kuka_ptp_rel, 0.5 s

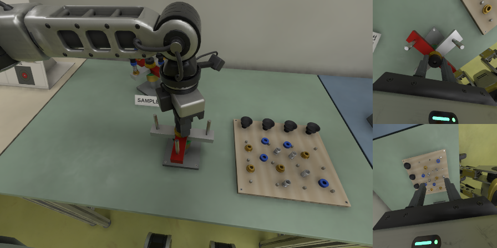R joints 103 73 -76 122 -72 110 -37, 329 -300 1052, 0 0 -100, -100 0 0, 47. L joints 90 26 -89 113 -89 91 26, 362 49 928, 0 0 -100, -87 -49 0, 31. Torso joints 376. Base. Camera 115 9 1243, 62 7 -78, 12 -99 0

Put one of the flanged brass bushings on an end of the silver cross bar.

R: GRIP(46.6)
L: PTP_REL {A1 -0.03, A2 -0.02, A3 0.04, A4 0.02, A5 0.01, A6 0.09, A7 -4.28}
L: GRIP(25.0)
